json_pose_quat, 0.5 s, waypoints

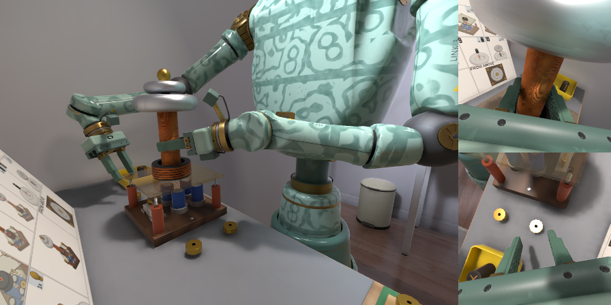R 481 -296 855, -29 39 -87, 81 59 -1, 44. L 408 -123 955, 57 -81 -17, -82 -57 -1, 42. Base. Camera 589 339 1046, -59 -77 -23, -79 61 -2
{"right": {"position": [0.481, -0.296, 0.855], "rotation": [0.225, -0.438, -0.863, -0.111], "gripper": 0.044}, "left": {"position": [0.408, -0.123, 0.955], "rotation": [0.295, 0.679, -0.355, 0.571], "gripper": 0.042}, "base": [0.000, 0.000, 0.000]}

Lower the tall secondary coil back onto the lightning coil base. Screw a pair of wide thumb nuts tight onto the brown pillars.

{"right": {"position": [0.480, -0.296, 0.846], "rotation": [0.219, -0.439, -0.864, -0.110]}, "left": {"position": [0.408, -0.123, 0.957], "rotation": [0.296, 0.676, -0.354, 0.574], "gripper": 0.032}}
